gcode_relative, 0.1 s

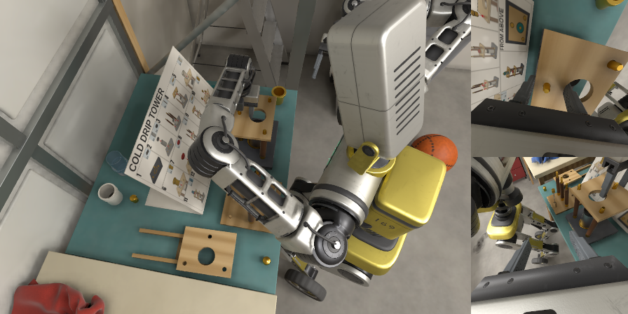R 230 -263 259, -14 78 -61, 99 16 -1, 76. L 423 -57 186, 0 0 -100, -92 -38 0, 54. Base. Camera 112 405 971, 28 -36 -89, -85 -53 -5

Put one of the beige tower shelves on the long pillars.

T2 G91 G1 X-0.3 Y-0.9 Z0.0 A0.0 B0.0 C0.0 S71.3
